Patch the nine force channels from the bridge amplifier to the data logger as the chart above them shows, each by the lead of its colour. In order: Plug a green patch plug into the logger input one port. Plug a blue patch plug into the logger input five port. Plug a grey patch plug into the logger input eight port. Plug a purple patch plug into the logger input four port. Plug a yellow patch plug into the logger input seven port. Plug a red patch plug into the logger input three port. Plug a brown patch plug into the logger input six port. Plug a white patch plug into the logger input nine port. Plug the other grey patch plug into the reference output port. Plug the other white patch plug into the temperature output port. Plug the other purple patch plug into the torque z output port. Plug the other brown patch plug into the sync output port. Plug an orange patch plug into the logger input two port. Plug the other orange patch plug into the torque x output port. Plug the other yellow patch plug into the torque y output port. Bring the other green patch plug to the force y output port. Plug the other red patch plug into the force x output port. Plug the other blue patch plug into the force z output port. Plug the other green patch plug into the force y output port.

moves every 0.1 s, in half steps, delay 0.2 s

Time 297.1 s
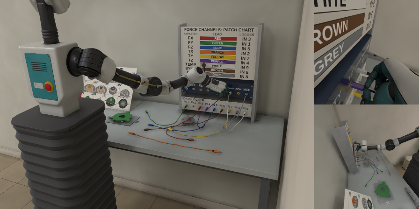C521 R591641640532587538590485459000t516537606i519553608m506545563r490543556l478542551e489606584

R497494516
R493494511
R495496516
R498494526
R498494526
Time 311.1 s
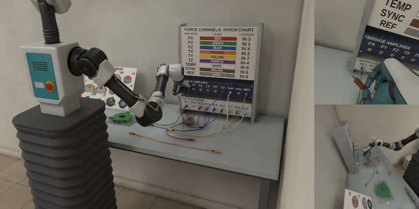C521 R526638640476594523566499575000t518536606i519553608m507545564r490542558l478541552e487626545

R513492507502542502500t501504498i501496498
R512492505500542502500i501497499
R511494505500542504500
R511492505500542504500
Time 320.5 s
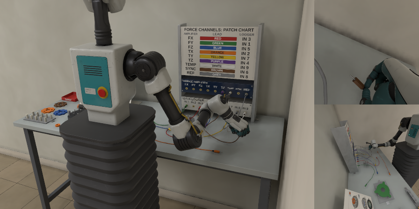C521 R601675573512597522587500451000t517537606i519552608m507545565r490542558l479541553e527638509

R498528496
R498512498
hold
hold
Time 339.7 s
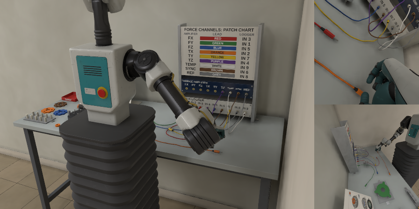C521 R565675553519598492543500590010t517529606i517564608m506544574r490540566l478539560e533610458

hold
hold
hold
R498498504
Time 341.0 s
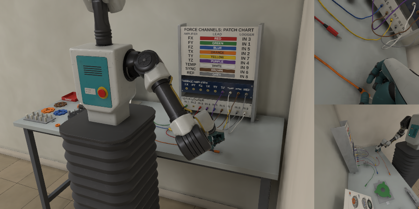C521 R565680553518598491542500591010t517529606i517564608m506544574r490540566l478539560e528616459

R498516502
R498508502
hold
hold
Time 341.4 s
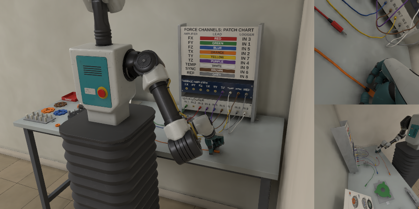C521 R564684554519598491542500591010t517529606i518564607m506544574r490540566l478539560e521621461

Rt500505500i500496501
hold
Ri500496501
Rt500502500i500495500
hold
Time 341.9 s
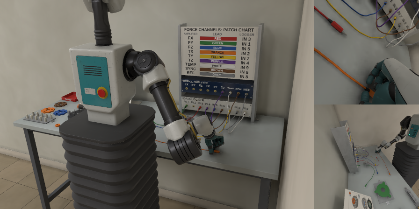C521 R564684554519598491542500591005t517532607i518561607m507544574r490540566l478539560e521622461

Rt500502500i500495501
Rt500502500i500496501
Rt500503500i500496501
Rt500503500i500495500
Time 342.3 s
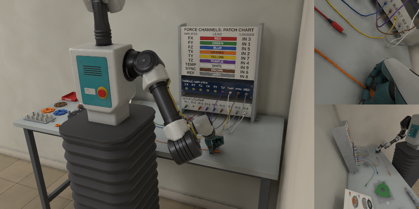C521 R564684554519598491542500591000t517535607i519557607m507544574r490540566l478539560e521622461

Rt500500499i500499499
Rt501504497i501495497m500500498r500500498l501500498
Rt501507496i501492496m500500497r500500497
Rt501508496m500500497l501500497
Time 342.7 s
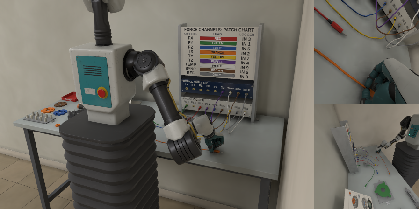C521 R564684554519598492542500591000t517536607i519554608m507544574r490540566l478539560e521622461

Rm500500497r500500497
Ri502493496m500500497r500500497l500500498
Rm500500497r500500497l500500498
Rm500500497r500500497l500500498
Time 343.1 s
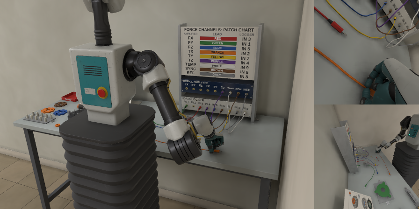C521 R564684554519598491542500591000t517538606i519553608m507544571r490540563l479539557e521622461

hold
R498500500m500500497r500501497l500501498
R498490502
R497480506498498498500m500500497l500501498
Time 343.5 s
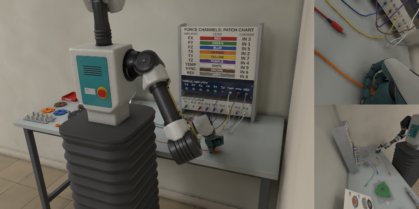C521 R564684554519598491542500591000t518538605i521553607m507544567r491540560l479540554e521621461

R497478508500490498500t501505498i499494497m500501498r499501498l500501498
R497482508502480498500t500503499i498496498
R495484511504472498500r499502499
R495484514506466497500t501503499i500496498m500500501r500501501l500500501
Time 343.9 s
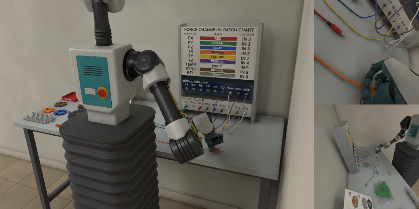C521 R564682554519598491540500592000t517538605i521553608m507544564r490541557l478541552e523620461

R494482519506462497500
R494482523506460497500m500500502
R490480527506460495500
R489478531506460495500
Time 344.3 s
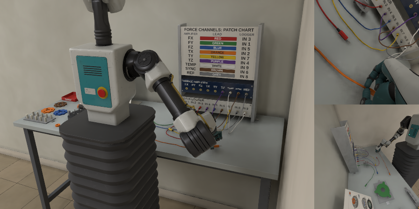C521 R564678557522597500516496599000t517537606i519553608m507545564r490543557l478541552e536608458

R487474539508460495500
R488472545508460497500
R487470551506462497500
R485468554506464497500
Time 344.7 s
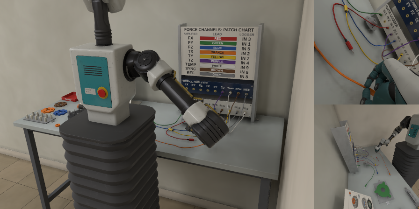C521 R562674564524596511488491599000t517537606i519553608m507545565r490543557l478541552e544602461

R483466558506466497500
R482464562504466498500
R478458570504466498500
R477452578506464495500
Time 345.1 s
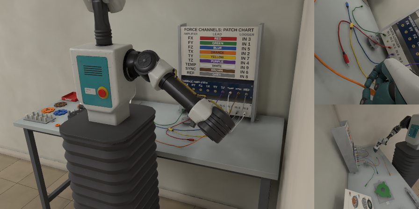C521 R559668574522595520465488593000t517537606i519553608m507545565r490543557l478541552e547606467

R476448585506464495500t501505498i501495497m500500499
R476444591506466497500i501494497r500500499l501500499
R475440597504468498500t501506497i501493496m500500498
R475440599504470498500t501507497
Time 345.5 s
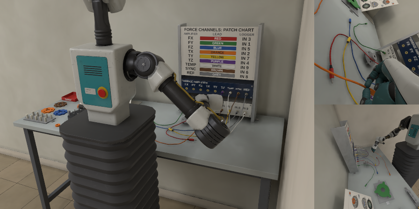C521 R555660587520594528446487583000t517537606i519553608m507545565r490543557l478541552e545616477

R475438601504470498500r500501499
R477440600504472498500i502493496
R477440602504476498500
R477446604504478498500t501504498i501495497
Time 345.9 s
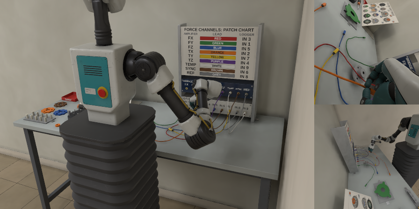C521 R550648609514593535428486568000t517538606i519553608m507545563r490543556l479541551e536634512

R478452608504478498500m500500501r500500501
R480466608504480498500i499496497l500500501
R483490606502484498500r500499501
R489522599502486498500t501505498i501495497
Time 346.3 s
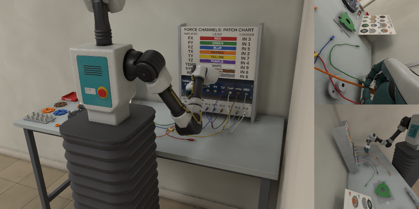C521 R546638630509592539418485555000t517537606i519553608m507545563r490543557l479541551e528632543

R493560579t501506497i501494496r499500499l500500499
R499590556502496498500t501507497i501493496m500500499
R501606538i502492495
R505608530t502508496
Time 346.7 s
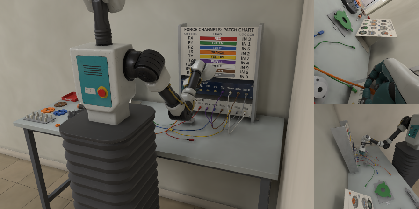C521 R544643647506591540413485548000t517538606i519553608m507545564r490542557l478541552e524627556

R504602524
R506590518
R505572512
R505550508
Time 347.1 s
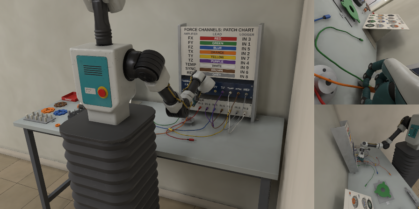C521 R545663654506591540413485547000t518538606i523552608m507545563r489543556l478541551e521625560

R502524502
R500508498t501505498i497495497r500501499
Rt500503499i496497498
Rm500500501r500500501l501500501
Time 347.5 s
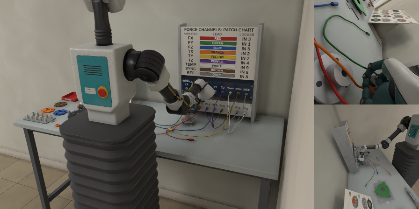C521 R546675657507591541413485547000t518538606i524552608m507545563r489543556l478541551e522623563

hold
Ri501495497m500500502
hold
hold
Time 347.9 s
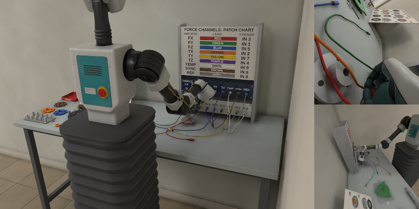C521 R546675656507591541413485547000t516538606i519553609m507545564r490543557l478541552e522623563

R498496496
hold
hold
hold
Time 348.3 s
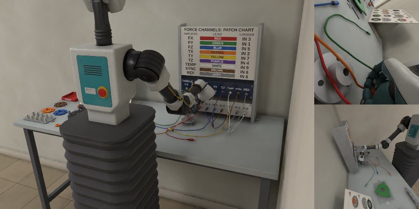C521 R546675656507591541413486547000t516538606i519553609m507545565r490543557l479541552e522623562

R498494502500508500500
R501492506498518502500
R501490508498522502500
R501490508498522500500
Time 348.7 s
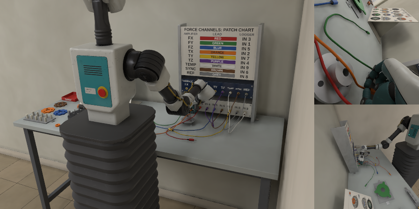C521 R546674656508591540415485550000t516538606i520553609m507545565r490543557l479541552e521623562

R499492508500514500500
R501496508
R505498506
R504496504
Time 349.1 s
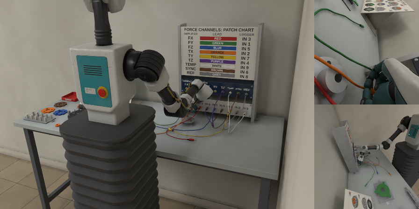C521 R547674658512592538422485560000t516538606i520553609m507545565r490543557l479541552e519625562

R502496504
R502494504
R500488502506498495500t501505498
R498480498509494493500t501506497i500494496m500500499
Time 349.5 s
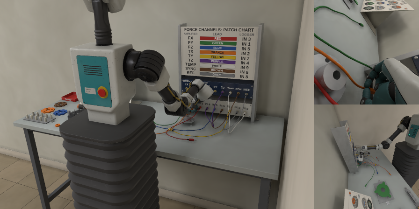C521 R548674659512592538422485560000t517538606i520553609m507545565r490543557l479541552e520624562

R496478498513490491500t501507497i501493495r500500499
R498476500515488491500m500500498l500500499
R500478500515488491500t501508496i502491494
R500480502513490491500t501509496
